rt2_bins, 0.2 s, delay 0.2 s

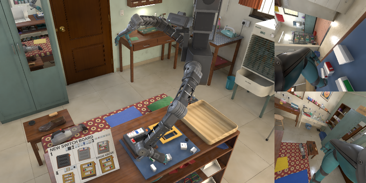R 586 39 653, 0 0 -100, 100 0 0, 96, tips 15 -12 123, 21 106 124, 4 106 125, -13 107 122. L 199 620 61, -30 -64 -71, 89 -45 3, 39, tips 15 -10 124, 16 -84 126, 6 -43 74, -10 -40 66. Base. Camera 221 1667 1380, 12 -81 -58, -99 -16 0

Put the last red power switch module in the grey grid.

0 128 128 128 128 128 128 0 128 128 128 128 128 128 128 128 128 128 128 128 128 128 128 128 128 128 152 128 128 128 128 128 128 128 128 128 128 128 128 128 128 128
